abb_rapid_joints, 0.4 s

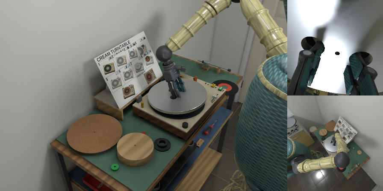R joints 125 30 41 113 -47 -69 49, 581 -135 164, -42 -4 -91, 6 -100 2, 47. Torso joints 719. Base. Camera -1 925 1042, 49 -63 -60, -79 -61 -1
MoveAbsJ [124.8,29.8,40.9,112.7,-46.7,-69.5,48.9], vmax, fine, tool0;
g_MoveTo 47.1;
Set_torso [718.8];
Set_base [0.0,0.0,0.0];

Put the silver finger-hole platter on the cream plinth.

MoveAbsJ [124.6,29.9,41.1,112.5,-46.4,-69.8,48.1], vmax, fine, tool0;
g_MoveTo 38.0;
